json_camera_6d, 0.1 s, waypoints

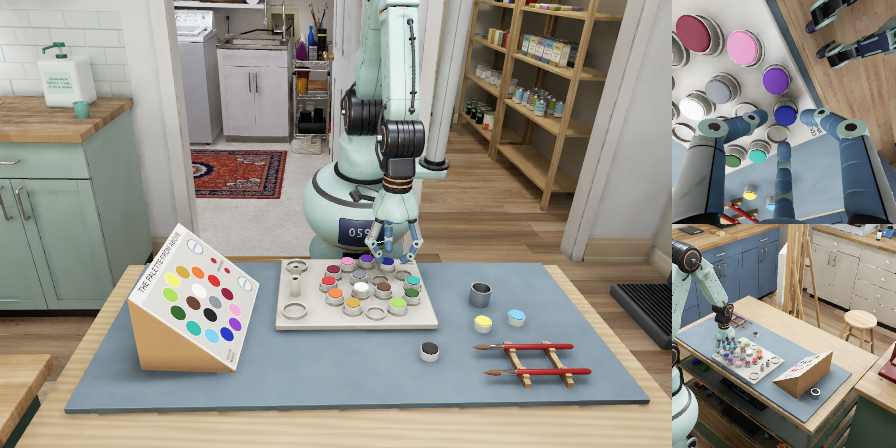R 117 63 1033, -3 89 45, 84 -22 50, 43, tips 0 -30 147, 26 15 147, -26 15 147. Base. Camera 591, 3 -89 -45
{"arm": {"position": [0.117, 0.063, 1.033], "rotation": [-0.544, -0.389, 0.743, 0.838, -0.222, 0.498], "gripper": 0.043, "thumb": [0.000, -0.030, 0.147], "index": [0.026, 0.015, 0.147], "middle": [-0.026, 0.015, 0.147]}, "base": [0.000, 0.000, 0.000]}

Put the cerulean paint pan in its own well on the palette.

{"arm": {"position": [0.171, 0.062, 0.992], "rotation": [-0.548, -0.393, 0.739, 0.836, -0.222, 0.502], "gripper": 0.044, "thumb": [0.000, -0.030, 0.147], "index": [0.024, 0.014, 0.147], "middle": [-0.026, 0.015, 0.147]}, "base": [0.000, 0.000, 0.000]}
